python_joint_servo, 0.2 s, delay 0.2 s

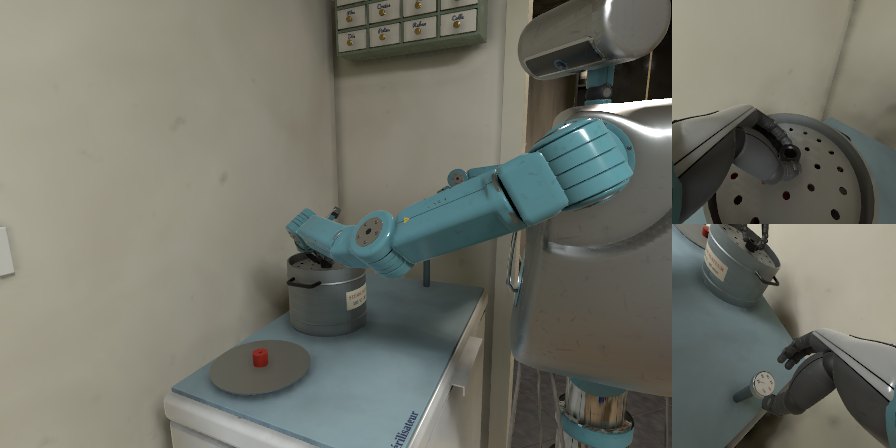R joints 66 70 -71 84 96 -47 -23, 517 -414 177, 0 1 -100, 87 49 0, 54, tips 15 12 124, 24 81 126, 6 81 126. L joints 63 5 -45 43 75 -46 13, 648 -18 192, -13 -68 -72, -98 21 -2, 25, tips 15 -26 124, 21 -66 125, 4 -66 125. Torso joints 415. Base. Camera -12 837 504, 57 -80 -19, -81 -58 -4
right.servo_j([1.153, 1.222, -1.244, 1.467, 1.668, -0.822, -0.393])
right.gripper.move(0.054)
right.move_thumb(0.015, 0.012, 0.124)
right.move_index(0.024, 0.081, 0.126)
right.move_middle(0.006, 0.081, 0.126)
left.servo_j([1.106, 0.091, -0.792, 0.755, 1.316, -0.795, 0.232])
left.gripper.move(0.025)
left.move_thumb(0.015, -0.026, 0.124)
left.move_index(0.021, -0.066, 0.125)
left.move_middle(0.004, -0.066, 0.125)
torso.move(0.415)
base.move(0.000, 0.000, 0.000)

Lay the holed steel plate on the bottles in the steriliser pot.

right.servo_j([1.153, 1.224, -1.244, 1.468, 1.668, -0.821, -0.393])
left.servo_j([1.092, 0.069, -0.778, 0.699, 1.335, -0.772, 0.166])
left.gripper.move(0.011)
left.move_thumb(0.019, -0.052, 0.115)
left.move_index(0.020, -0.049, 0.119)
left.move_middle(0.004, -0.058, 0.122)
